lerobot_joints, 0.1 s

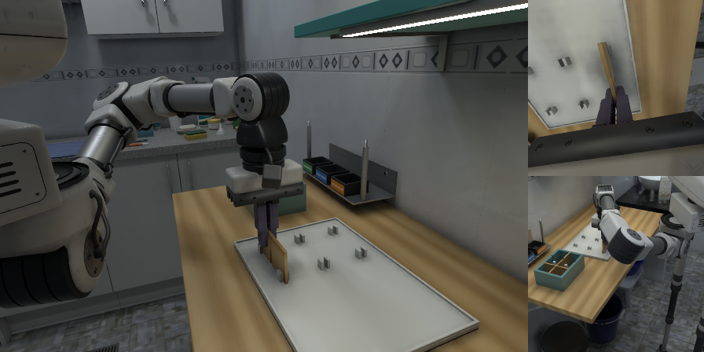R joints -45 111 65 135 58 92 28, 496 -148 49, -1 0 -100, -84 54 0, 4. Torso joints 471. Camera 130 -430 317, 75 58 -33, 60 -80 -5
{"j1.pos": -45.4, "j2.pos": 110.5, "j3.pos": 65.0, "j4.pos": 134.6, "j5.pos": 57.8, "j6.pos": 91.7, "j7.pos": 28.1, "grip.pos": 4, "t1.pos": 470.8}

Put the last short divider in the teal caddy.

{"j1.pos": -45.4, "j2.pos": 111.0, "j3.pos": 63.7, "j4.pos": 133.7, "j5.pos": 56.5, "j6.pos": 92.7, "j7.pos": 28.3, "grip.pos": 0, "t1.pos": 470.9}
